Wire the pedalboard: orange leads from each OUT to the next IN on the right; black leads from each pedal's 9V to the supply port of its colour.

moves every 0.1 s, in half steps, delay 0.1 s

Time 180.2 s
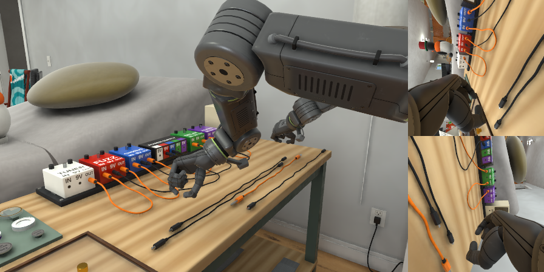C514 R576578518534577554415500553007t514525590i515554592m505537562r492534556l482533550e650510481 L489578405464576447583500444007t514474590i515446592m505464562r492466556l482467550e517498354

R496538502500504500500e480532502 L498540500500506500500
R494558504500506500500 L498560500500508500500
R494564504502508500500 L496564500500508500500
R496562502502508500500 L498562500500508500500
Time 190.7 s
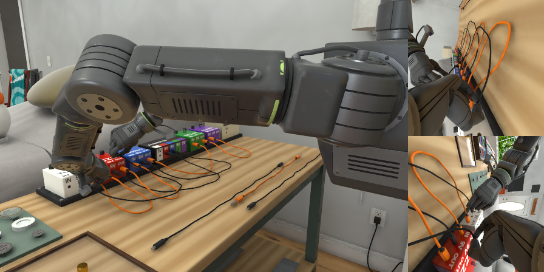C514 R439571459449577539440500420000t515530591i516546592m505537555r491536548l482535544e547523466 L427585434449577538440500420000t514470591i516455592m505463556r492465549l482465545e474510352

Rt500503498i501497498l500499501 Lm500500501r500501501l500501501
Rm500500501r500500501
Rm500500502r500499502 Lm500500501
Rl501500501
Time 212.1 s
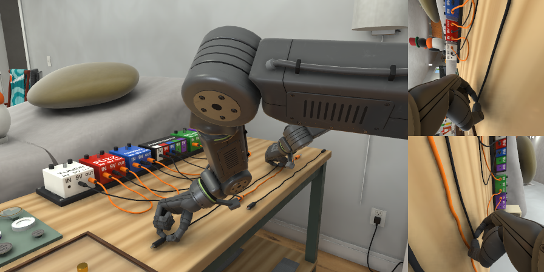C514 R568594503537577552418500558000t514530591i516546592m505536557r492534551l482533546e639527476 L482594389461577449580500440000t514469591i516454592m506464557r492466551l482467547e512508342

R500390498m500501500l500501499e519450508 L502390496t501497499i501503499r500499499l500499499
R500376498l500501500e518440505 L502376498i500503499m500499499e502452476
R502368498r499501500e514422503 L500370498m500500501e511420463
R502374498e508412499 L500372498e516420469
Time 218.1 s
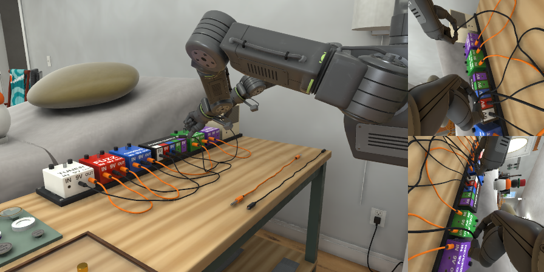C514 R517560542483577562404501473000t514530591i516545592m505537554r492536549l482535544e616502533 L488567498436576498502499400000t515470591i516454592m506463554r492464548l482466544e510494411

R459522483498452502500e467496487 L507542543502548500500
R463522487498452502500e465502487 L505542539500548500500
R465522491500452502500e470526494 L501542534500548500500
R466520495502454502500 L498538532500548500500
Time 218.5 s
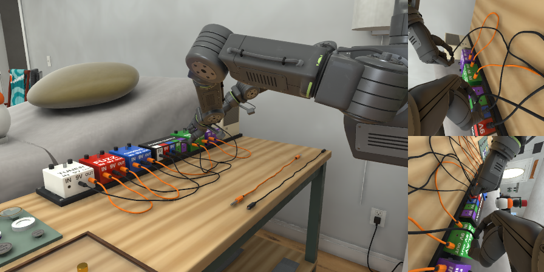C514 R509565539467577554415501448000t514530591i516545592m505537554r492535548l482535544e611501531 L489575506438576516475500403000t515470591i516454592m506463554r492464548l482466544e509500413

R470520496502454502500 L498536528502548498500
R476518498500456502500 L494530524502544498500
R480518500500460502500 L495528518502540500500
R482518503500472502500 L491524515500526500500
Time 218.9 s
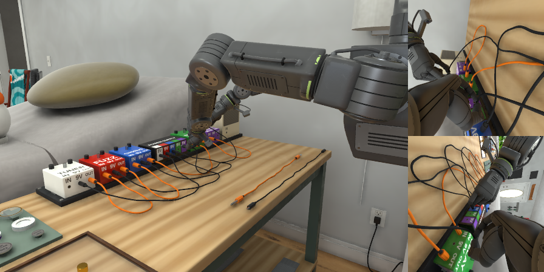C514 R502568539453577543433501426000t514530591i516545592m505537554r492535548l482535544e609512532 L489582512445577534448500415000t515469591i516454592m506463554r492464548l482466544e511504418

R480520502 L489522515
R486514503 L491516511500504500500t500496498i500503498
Lm500500501r500501501l500500501
Rt501504498i500497498m500500501r500500501l501499501 L500502500m500500502r500501502
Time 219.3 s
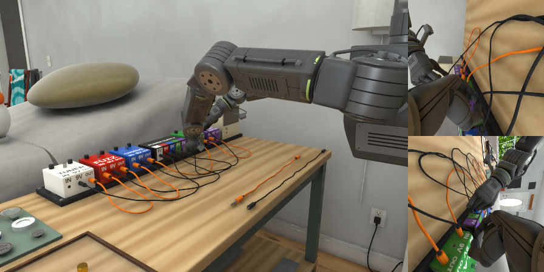C514 R499571540449577538440500420000t514530591i516545592m505537554r492535548l482535544e606521530 L487585515449577538440500420000t514470591i516454592m506463554r492464548l482466544e514508422

hold
Rm500500502r500499502 Ll501500501
Rl500500501
L500498496500500498500
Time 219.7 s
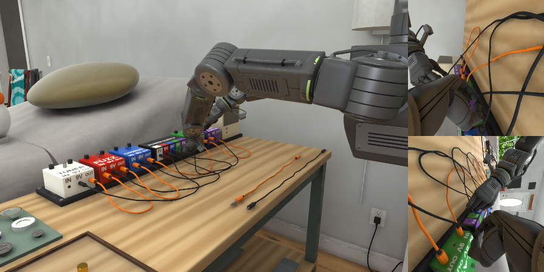C514 R499572540449577539440500420000t514530591i516545592m505537556r492535550l482534545e606522530 L487586515448577538440500420000t514469591i516454592m506463556r492465550l482466545e514508423

L498498496498500496500
L496498498496500496500
L496500498496500496500
L496498500496500496500
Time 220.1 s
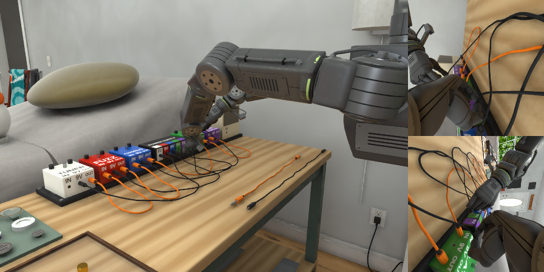C514 R499572540449577539440500420000t514530591i516545592m505537556r492535550l482534546e606522530 L487586515450578537440500420000t514469591i516454592m506463556r492465550l482466545e515508423

L496498502
L492498503
L490498503
L490498505
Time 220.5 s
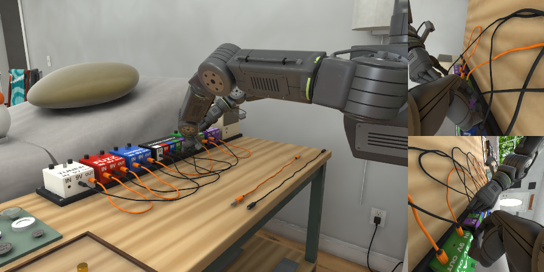C514 R499572540449577539440500420000t514530591i516545592m505537556r492535550l482534546e606522530 L485586516451579536440500420000t514469591i516454592m506463556r492465550l482466545e516508425

L490498505
L492498505
hold
hold
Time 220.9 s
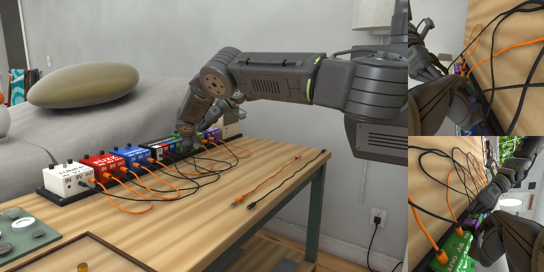C514 R499572540449577539440500420000t514530591i516545592m505537556r492535550l482534546e606522530 L484586517451580536440500420000t515469590i515454592m506463556r492465550l482466545e516510426

Li501504498
L496498498t500495498i501505498
Lm500500499r499499499l500500499
hold
L494498502m500500498r500499498
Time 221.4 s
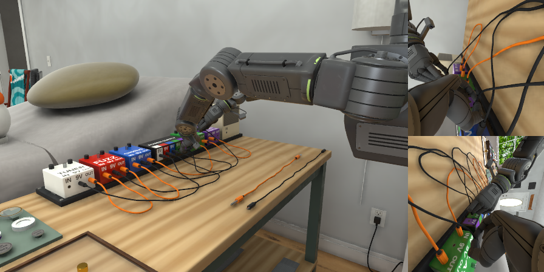C514 R499572540449577539440500420000t514530591i516545592m505537556r492535550l482534546e606522530 L484586517451579536440500420000t515469590i516454592m506463556r492465550l482466545e516511426

L490500503
L486500505
L484500505
L481498507
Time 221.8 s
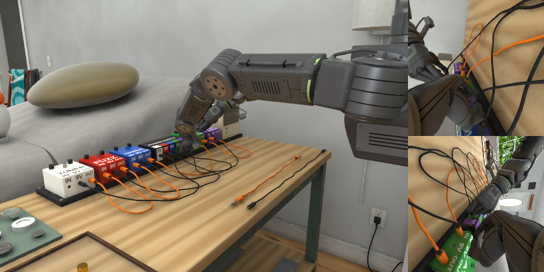C514 R499571540449577539440500420000t514530591i516545592m505537556r492535550l482534546e605522530 L484586518452580536440500420000t516469590i516454592m506463554r492464548l482466544e517512427

L477498506
hold
Le498518500
L492498497
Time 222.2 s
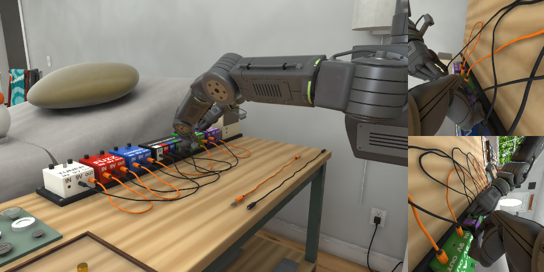C514 R499571540449577539440500420000t514530591i516545592m505537556r492535550l482534546e605522530 L483586518452580536440500420000t516469590i516454591m506463554r492464548l482466544e517514427

L501496492
L505496490
L507496489
L507496490
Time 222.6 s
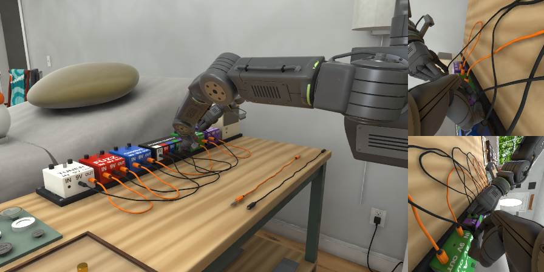C514 R499572540449577539440500420000t514530591i516545592m505537556r492535550l482534546e605522530 L483586518451579536440500420000t516469590i516454592m506463554r492464548l482466544e516513426

L507496492
Lt500497499m500500501
Lt501496498r500500501
hold
